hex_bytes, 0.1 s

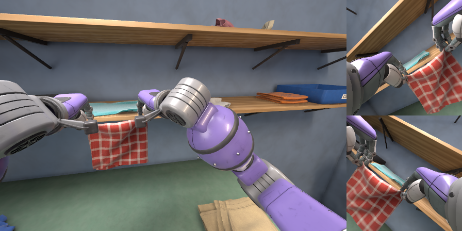R -93 141 413, -31 77 55, -41 -63 66, 0, tips 15 44 122, 22 58 125, 4 58 124, -12 54 122. L -235 140 350, -17 78 60, 20 63 -75, 0, tips 15 -44 122, 21 -59 125, 4 -58 123, -12 -55 121. Base. Head -20 18. Camera 677, 0 31 95, 100 0 0

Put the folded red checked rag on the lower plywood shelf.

80885C7817A47E580FFFF8008008008008008008008008008008008007EF7AB78784E7F280BFFF800800800800800800800800800800800800800800800800800
